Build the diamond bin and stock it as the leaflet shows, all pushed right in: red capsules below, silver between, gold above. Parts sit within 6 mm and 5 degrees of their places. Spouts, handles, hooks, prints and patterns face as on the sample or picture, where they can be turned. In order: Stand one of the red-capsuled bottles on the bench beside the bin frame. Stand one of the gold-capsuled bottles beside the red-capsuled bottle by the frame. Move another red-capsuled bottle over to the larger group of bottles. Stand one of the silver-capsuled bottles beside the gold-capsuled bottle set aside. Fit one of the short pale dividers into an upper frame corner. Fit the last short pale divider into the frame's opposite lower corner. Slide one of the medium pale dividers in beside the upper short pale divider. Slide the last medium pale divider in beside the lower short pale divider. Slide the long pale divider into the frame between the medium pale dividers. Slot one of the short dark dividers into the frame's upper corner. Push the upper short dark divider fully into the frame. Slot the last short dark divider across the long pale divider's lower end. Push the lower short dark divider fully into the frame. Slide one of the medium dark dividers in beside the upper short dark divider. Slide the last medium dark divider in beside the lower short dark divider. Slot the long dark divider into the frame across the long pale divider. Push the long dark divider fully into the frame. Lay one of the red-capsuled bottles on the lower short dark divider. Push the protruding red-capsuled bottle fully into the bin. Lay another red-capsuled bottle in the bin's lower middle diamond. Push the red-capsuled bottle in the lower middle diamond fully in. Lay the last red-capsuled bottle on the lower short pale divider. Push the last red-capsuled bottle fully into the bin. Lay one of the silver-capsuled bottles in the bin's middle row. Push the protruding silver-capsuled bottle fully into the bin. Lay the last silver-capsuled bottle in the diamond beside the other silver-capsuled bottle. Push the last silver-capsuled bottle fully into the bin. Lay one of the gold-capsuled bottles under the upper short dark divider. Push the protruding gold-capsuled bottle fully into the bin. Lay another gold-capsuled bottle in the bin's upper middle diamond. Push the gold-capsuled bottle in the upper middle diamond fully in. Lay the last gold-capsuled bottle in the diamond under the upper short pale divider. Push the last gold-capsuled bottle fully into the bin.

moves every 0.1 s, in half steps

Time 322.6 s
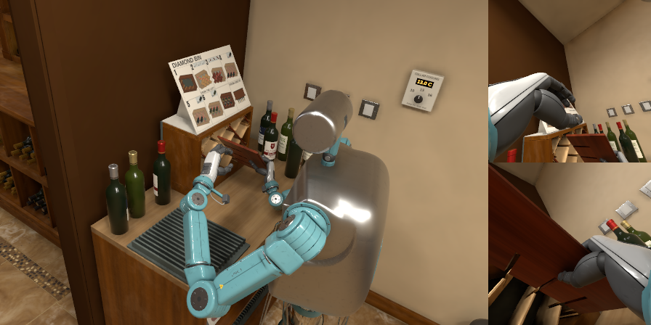C532 R529723607420488558552439559004t518534625i526551625m505554625e618715566 L500669515555527579520587456029t515475625i521431626m504431625e492712407

R499498501
R494498503503500500500
R493498504504500499500
R491500506
R491500506
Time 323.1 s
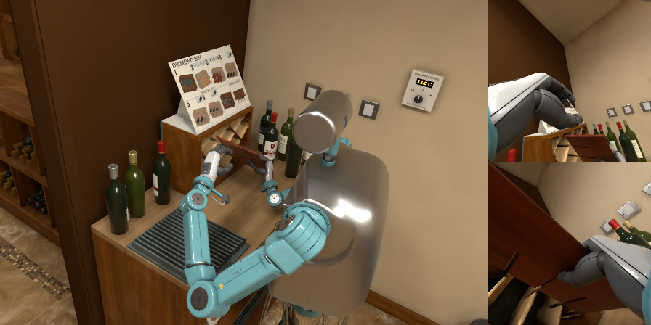C532 R528723608420488558552437558004t518534625i526551625m505554625e616715567 L500669515555527579520587456029t515475625i521431626m504431625e492712407

R491498506
R490498507
R490500507
R491502506
R494502506
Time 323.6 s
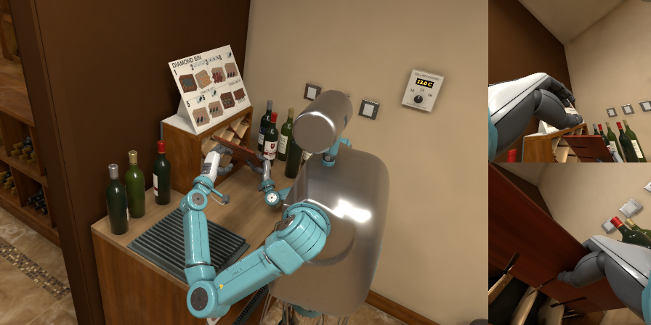C532 R525723610420488558552437558004t518534625i526551625m505554625e614716567 L500669515555527579520587456029t515475625i521431626m504431625e492712407

R496502510
R494502508500500500500
R493498504499502499500e493498507
R490494501
R489492503499502499500
